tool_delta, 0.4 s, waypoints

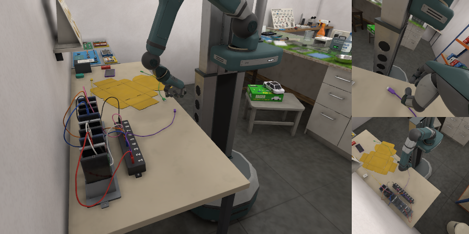R -7 463 949, -8 97 23, 99 7 8, 6, tips 18 32 106, 18 63 108, 7 43 74. Base. Camera 556, 0 51 86, 100 0 0

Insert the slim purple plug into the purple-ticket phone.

R493510600499500504500t500500500i500500500m500500500 B500500500
